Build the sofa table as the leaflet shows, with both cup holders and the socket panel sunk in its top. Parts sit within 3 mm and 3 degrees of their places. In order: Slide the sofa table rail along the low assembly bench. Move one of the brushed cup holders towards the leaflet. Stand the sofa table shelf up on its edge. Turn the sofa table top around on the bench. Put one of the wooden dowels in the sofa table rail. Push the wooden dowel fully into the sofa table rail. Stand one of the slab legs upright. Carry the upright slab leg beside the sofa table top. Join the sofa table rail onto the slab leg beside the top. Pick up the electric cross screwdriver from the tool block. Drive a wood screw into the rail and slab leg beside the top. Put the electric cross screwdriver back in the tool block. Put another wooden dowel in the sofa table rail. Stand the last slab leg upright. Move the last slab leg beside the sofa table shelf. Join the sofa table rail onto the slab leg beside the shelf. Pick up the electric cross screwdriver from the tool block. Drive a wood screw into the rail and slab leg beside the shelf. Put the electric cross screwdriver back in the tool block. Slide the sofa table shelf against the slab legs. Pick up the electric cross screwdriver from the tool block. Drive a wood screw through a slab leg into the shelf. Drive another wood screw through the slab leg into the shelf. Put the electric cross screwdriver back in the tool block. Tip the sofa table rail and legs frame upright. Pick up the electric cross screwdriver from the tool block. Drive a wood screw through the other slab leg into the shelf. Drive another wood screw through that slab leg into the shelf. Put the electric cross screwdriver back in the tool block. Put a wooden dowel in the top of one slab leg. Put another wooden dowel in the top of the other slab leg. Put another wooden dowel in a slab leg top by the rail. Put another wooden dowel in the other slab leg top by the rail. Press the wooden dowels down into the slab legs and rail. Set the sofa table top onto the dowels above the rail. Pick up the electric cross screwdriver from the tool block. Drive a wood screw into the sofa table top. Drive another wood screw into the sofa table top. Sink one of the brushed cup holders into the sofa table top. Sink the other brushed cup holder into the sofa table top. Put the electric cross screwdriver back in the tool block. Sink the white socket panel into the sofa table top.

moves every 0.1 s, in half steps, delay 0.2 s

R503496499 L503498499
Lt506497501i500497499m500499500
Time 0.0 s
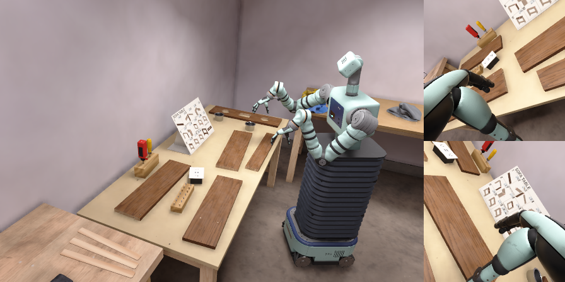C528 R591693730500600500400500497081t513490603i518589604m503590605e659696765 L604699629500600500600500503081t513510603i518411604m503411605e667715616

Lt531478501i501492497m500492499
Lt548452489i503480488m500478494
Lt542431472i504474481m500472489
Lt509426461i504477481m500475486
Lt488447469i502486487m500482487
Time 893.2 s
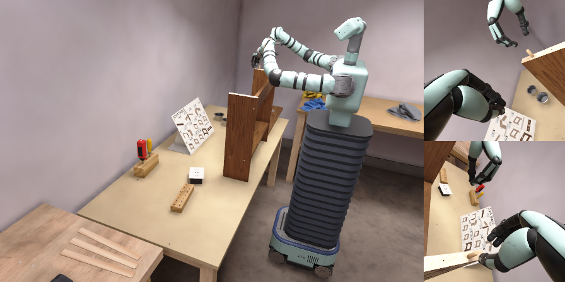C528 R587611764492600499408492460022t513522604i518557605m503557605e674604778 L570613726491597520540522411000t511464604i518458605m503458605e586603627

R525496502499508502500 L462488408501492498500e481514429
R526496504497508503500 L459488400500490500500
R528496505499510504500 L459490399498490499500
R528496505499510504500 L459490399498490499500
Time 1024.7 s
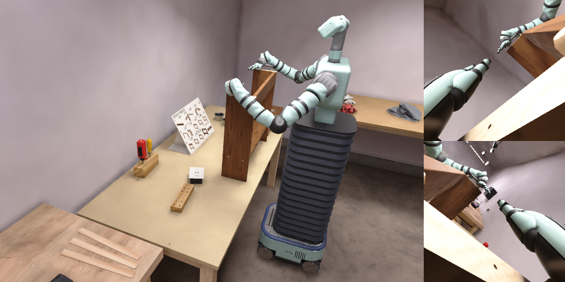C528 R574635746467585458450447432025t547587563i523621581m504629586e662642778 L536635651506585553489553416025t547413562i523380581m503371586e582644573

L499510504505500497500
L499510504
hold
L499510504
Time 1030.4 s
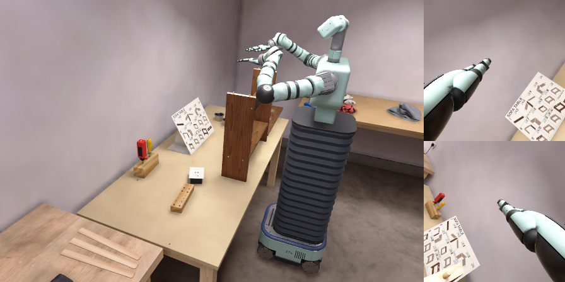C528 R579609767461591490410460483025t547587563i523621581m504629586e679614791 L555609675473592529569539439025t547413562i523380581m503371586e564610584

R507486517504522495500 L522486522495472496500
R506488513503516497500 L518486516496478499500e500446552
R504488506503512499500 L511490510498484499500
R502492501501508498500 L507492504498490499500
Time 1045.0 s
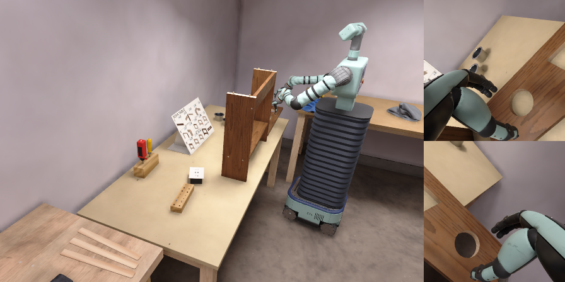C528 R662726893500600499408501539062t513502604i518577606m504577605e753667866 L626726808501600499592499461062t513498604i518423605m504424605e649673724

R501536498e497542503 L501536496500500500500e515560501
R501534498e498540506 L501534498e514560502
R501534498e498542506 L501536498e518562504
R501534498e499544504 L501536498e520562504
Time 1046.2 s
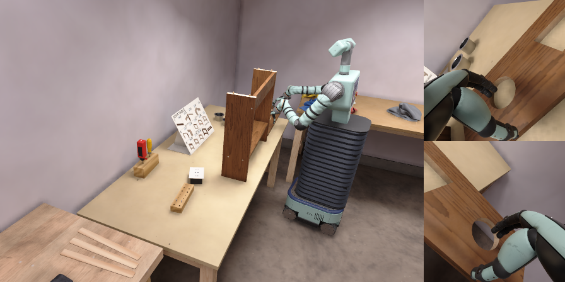C528 R662746893500600500408500539062t513502604i518577606m504577605e755693870 L626746808501600499592499461062t513498604i518423605m504424605e664712726

hold
R501506496 L501506498
R503514497 L503514497502500501500e488496492
R506524496 L506522496501500503500e481494488
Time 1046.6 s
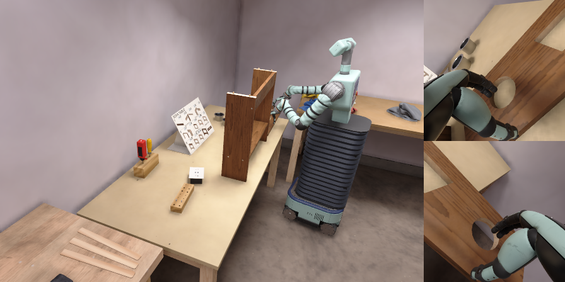C528 R662746893500600500408500539062t513502604i518577606m504577605e755692870 L626747808501600499592499461062t513498604i518423605m504424605e665712726

R506530494 L506530494e489496490
R506532494502500501500 L504532495e496500494
R504530495 L503530497
R503526497 L501526496
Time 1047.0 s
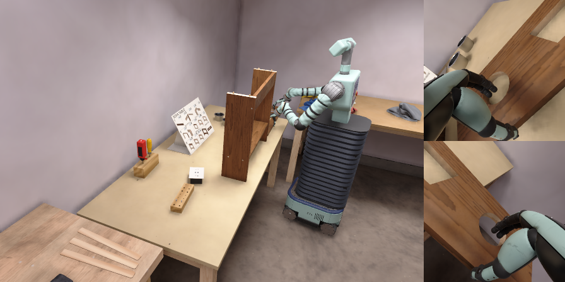C528 R663753892500600500408500539062t513502604i518577606m504577605e755694868 L627753807500600499592500461062t513498604i518423605m504424605e663712724

R503520499 L501520498502500501500
R501514498 L501516498
R501508496 L501510496
hold
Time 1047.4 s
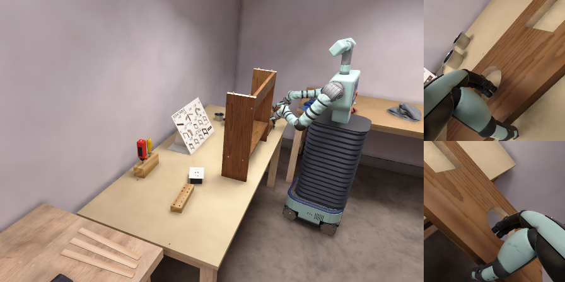C528 R663759892500600500408500539062t513502604i518577606m504577605e754697866 L627759807499600500592501461062t513498604i518423605m504424605e663712724

R501498498
R501498498 L501498498
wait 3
Rt500505500i500496500m500495500 Lt500495500i500505500m500505500
hold
Rt500505500m500495500 Lt499495500m500505500
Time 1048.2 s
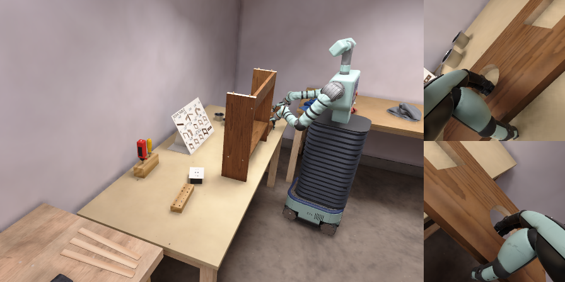C528 R663760892500600500408500539062t513502604i518577606m504577605e754697866 L627760807499600500592501461062t513498604i518423605m504424605e663712724

Rt500505500i500496500m500495500 Lt499495500i500505500m500505500
Rt500505500m500495500 Lt500495500i500505500m500505500
Rt500505500i500496500m500495500 Lt500496500i500505500m500505500
Rt500504500i500496500m499500500 Lt500496500i501500500m499500500
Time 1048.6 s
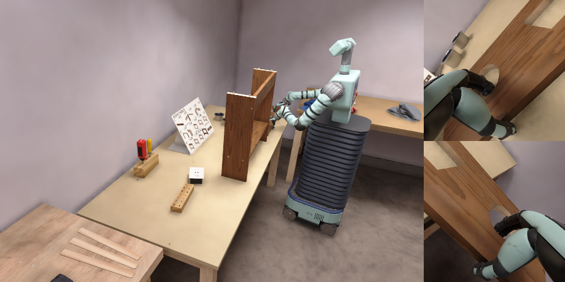C528 R663760892500600500408500539051t513508604i518572606m504571605e754697866 L627760807499600500592501461051t513492604i518429605m504430605e663712724

Rt500504500i500496500 Lt500496500i500499500m500499500
Rt499500500i500500499m500499500 Lt500492499i500506499m500503499
Rt501518497i500488498m500492499 Lt502473493i499520496m500512497
Rt503536488i499475494m500485496 Lt505458483i499531491m500518495
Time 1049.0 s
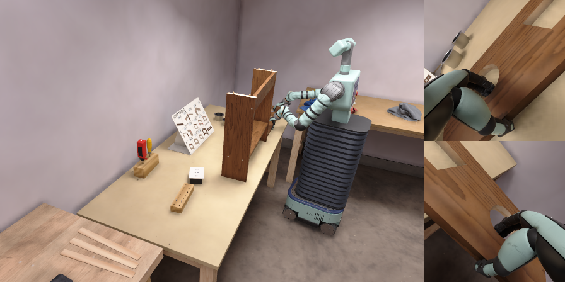C528 R663760892500600500408500539045t513512605i518569606m503570605e754697866 L627760807499600500592501461045t513488605i518431605m503430605e663712724

Rt506547477i499467489m500481494 Lt506454479i499534489m500519495
Rt506546478 Lt506453477i499535488m500521494
Rt506547476i500466488m501480494
hold
hold
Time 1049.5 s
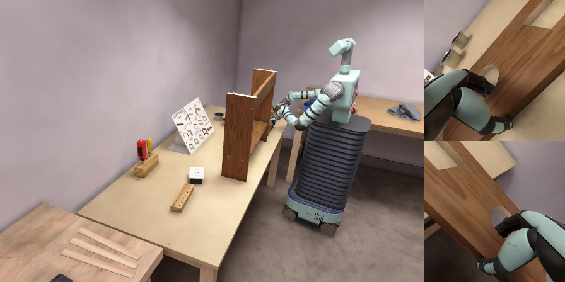C528 R663760892500600500408500539040t512515604i516567605m503568605e754697866 L627760807499600500592501461040t513486604i519434605m503433605e663712724

hold
R501490498 L503492499
R501484496 L503486499
R499470496 L503472499
R499456496 L503458499t506451476m500519494
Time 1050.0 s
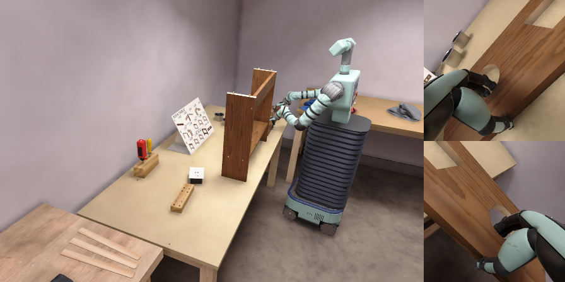C528 R663760892500600500408500539040t513515604i519567605m504568605e754697866 L627759807500600500592500461040t513487605i522435605m504434605e663712724

R501438498 L503440499e489492503
R503424499 L504424501e470482503
R503416503 L504414506e460476508
R503412505 L506412508e460472514
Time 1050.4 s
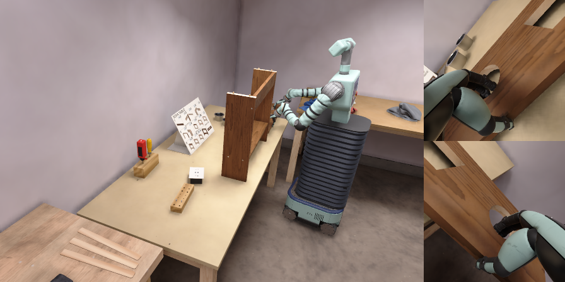C528 R663752893501600500408501539040t513515604i519567605m504568605e756694868 L627752807500600500592500461040t513487605i523435605m504434605e663712724

R504416508 L505420510e467474519
R504426508 L505430510e481480521
R504448506 L506448508t507451476i494534487e488486519
R503464503 L504464506e487488513
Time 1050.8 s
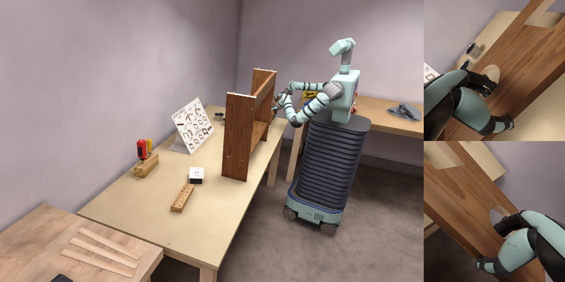C528 R664734894501600500408501539040t513515604i519567605m504568605e759687873 L628735809500600500592500461040t513487605i523435605m504434605e655707726

R502478501 L502478501e489492507
L501488498
R501492496
hold
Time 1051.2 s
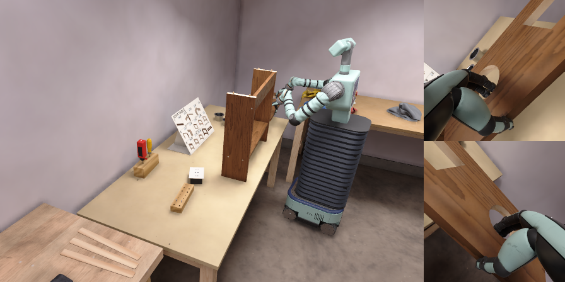C528 R665727896501600500408501539040t513515604i519567605m504568605e759684876 L629728810500600500592500461040t513487605i520434605m503434605e653705729

hold
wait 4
R502488494 L501490496
R502478494e500484500 L501480496e499482502
R501466496501500503500e499468497 L503466499e500466500
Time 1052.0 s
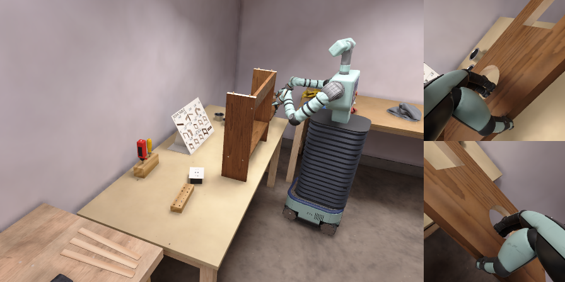C528 R665727896501600500408501539040t513515604i519567605m504568605e759684876 L629728810500600500592500461040t513487605i520434605m503434605e653705729

R501454496e499458496 L503454499e500452500
R502448494t507547476e499454497 L503446497e502450501
R502442494e499450497 L501440496e503450503
R501448496e497454497 L501448496e502450501
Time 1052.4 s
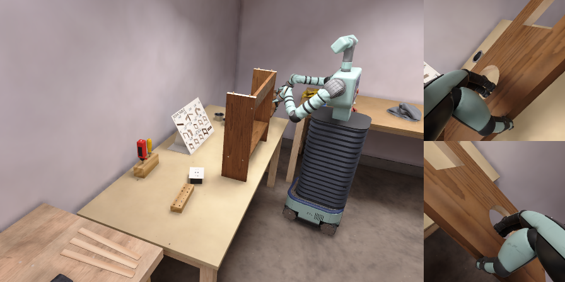C528 R665720896501600500408501539040t513515604i519567605m504568605e759678876 L629720811500600500592500461040t513487605i520434605m503434605e653699729

R501454496e497458495 L501456498e501450498
R499456496e497460495 L501458498e501452498
R499454496e497460495 L503454497e501452498
R501454496e497458495 L503454497e503452499
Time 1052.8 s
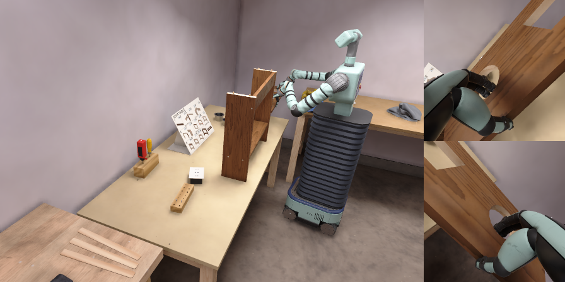C528 R665710896501600500408501539040t514515604i519567605m505568605e759667875 L629710811500600500592500461040t513487605i520434605m503434605e654688729

R501454496e497458495 L503456497e503452499
R501456496e497460495 L503456497e500452500
R502458494e497460495 L501458496t509451475i497535486m502520493e500454500
R502456494e499460496 L501458498e500454500
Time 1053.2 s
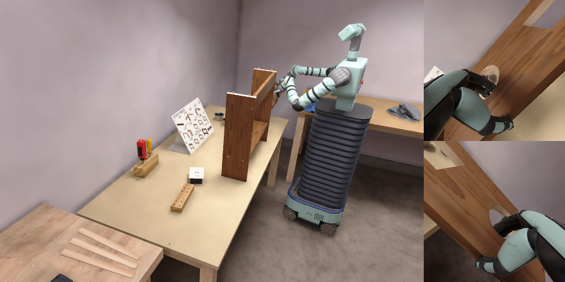C528 R665701896501600500408501539040t514515604i519567605m505568605e759657874 L629701810500600500592500461040t513487605i520434605m503434605e655677728

R501454496e497460497 L501456498e500454500
R501456496e497460497 L501454496i499535487m500519494e500454500
R502458494e497460497 L501458496e500454500
R502466494e497464495 L501468496e500456500
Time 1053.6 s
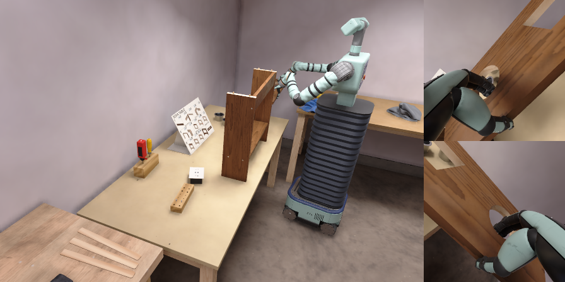C528 R665692896501600500408501539040t514515604i519567605m505568605e759648874 L629692811500600500592500460040t513487605i518434605m505434605e655667728

R501478496e497476495 L503478497i501534488e500470500
hold
hold
hold
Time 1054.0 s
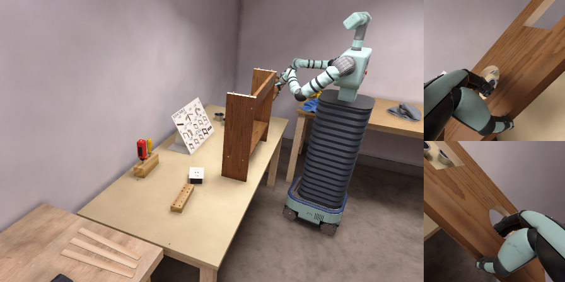C528 R665687896501600500408501539040t514515604i519567605m505568605e759640873 L629687810500600500592500460040t513487605i516434605m505434605e655658727

hold
hold
R502490494 Le489490501
Le463468497
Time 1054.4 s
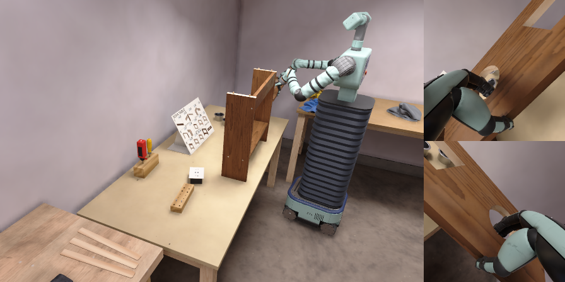C528 R665688896501600500408501539040t514515604i519567605m505568605e759640873 L629687811500600500592500460040t513487605i516434605m505434605e655659727

L501492498e442444496
Le437432499
Le442426504
Le449420509
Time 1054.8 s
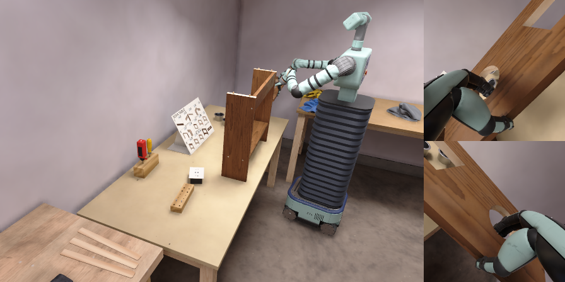C528 R665688896501600500408501539040t513515604i519567605m505568605e759640873 L629688811500600500592500460040t513487605i516434605m505434605e648652726

Le465432512
hold
hold
L501492496
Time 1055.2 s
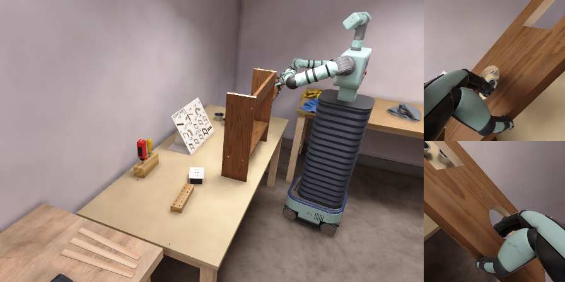C528 R665688896501600500408501539040t513515604i519567605m505568605e759640873 L629688811500600500592500460040t513487605i516434605m505434606e637637727

hold
hold
R501484496 L501484498
R501472496 L501472496t508452475
R502454494 L503456497
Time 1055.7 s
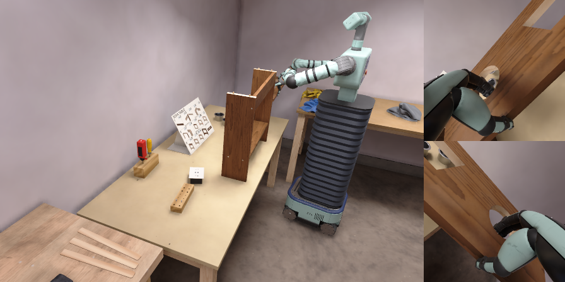C528 R665688896501600500408501539040t513515604i519567605m505568605e759640873 L629687810500600500592500460040t513487605i516434605m505434606e637636727

R504438495 L501440496e487472506
R502418494 L501420496e484462505
R502404494 L501404496e484456510
R502396494 L501394496e484448510
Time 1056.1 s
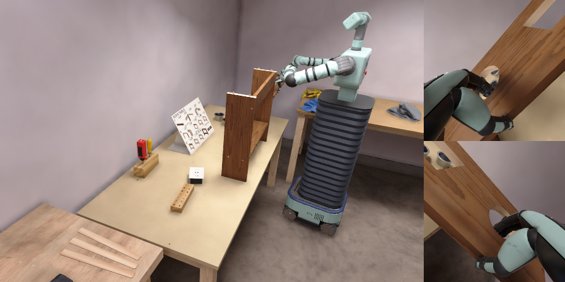C528 R665680896501600500408501539040t514515604i519567605m505568605e759637875 L629680810500600500592500460040t513486604i516434605m505434606e635633727

R501392496 L503392497e486444512
R503390497 L503390497e487440513
R504390495 L501390496e489432515
R502390494 L502390494e491434510
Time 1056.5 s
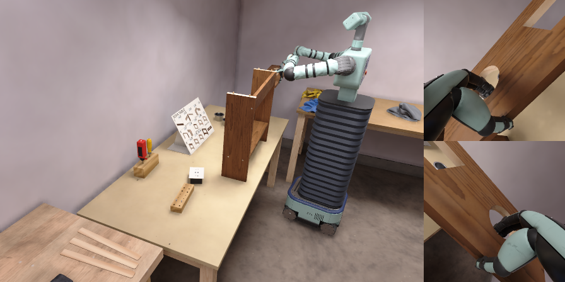C528 R665659896501600500408501539040t514515604i519567605m505568605e759626879 L629659810500600500592500460040t513486604i516434605m505434606e632622728

R501394492 L501392492e494434511
R500400481 L495398484e494434500
R500410468501504503500 L488410471499502502500e492444485
R495420450501506503500 L481422456501504503500
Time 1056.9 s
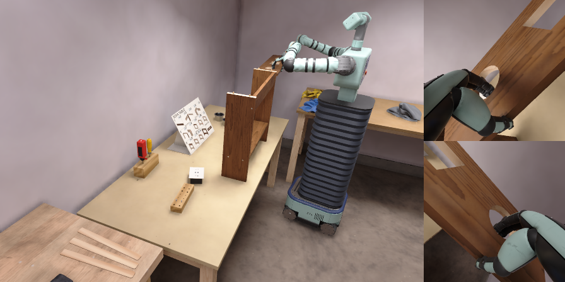C528 R665636895501600500408501539040t514515604i519567605m505568605e757615881 L629636810500600500592500460040t513486604i516434605m505434606e629608730

R492432432501506503500t507547476i498465488m499479493 L474432443501504503500t507452476m499520493
R491444417501508504500 L468442429501506503500
R490454406501508504500 L463450419501508503500
R491458405501510504500i504467490 L462456416501508504500e492502426
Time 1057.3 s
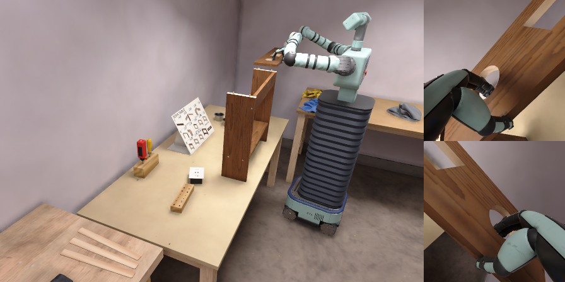C528 R664620886501600500409501542040t513515604i517567605m504568605e753605882 L625620802499600500590501457040t513486604i515434605m504433606e627598722

R492460409501512504500 L463460419499506504500
R492464422501510503500 L468464429499504502500
R493470437501508503500 L475470441501504503500
R498478455501508503500 L482476458501502504500
